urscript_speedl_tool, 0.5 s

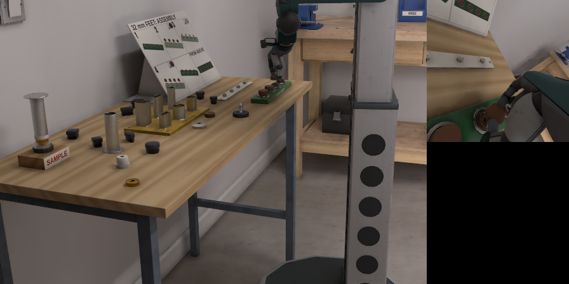R 204 457 2049, 1 100 -1, -18 1 98, 15, tips 18 25 107, 17 67 108, 7 45 63. Base. Camera 504, -1 32 95, 100 4 0

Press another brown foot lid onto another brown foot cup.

speedl(in_tool([0.000, -0.002, 0.043, 0.04, -0.03, -0.06]), a=5)
rq_move(255)
set_thumb([0.000, 0.000, 0.000])
set_index([0.000, 0.000, 0.000])
set_middle([0.000, 0.000, 0.000])
set_base([0.000, 0.000, 0.000])
